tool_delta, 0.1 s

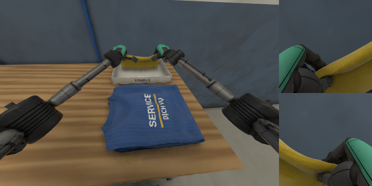R 120 262 647, -16 75 65, -17 -66 73, 2, tips 15 35 125, 22 53 127, 1 51 126, -12 42 119, -28 49 109. L -90 266 624, 4 75 66, -6 66 -75, 4, tips 17 -43 122, 18 -63 126, 5 -62 126, -13 -57 122, -28 -57 109. Base. Head -6 28. Camera 375, 2 69 72, 100 -3 0

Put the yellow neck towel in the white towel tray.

R500495499503500500498t506545475i496471485m504487493r500500500l500500500 L500505500498500500496t503469481i501525490m500513494r500502499 B500500500 E500501
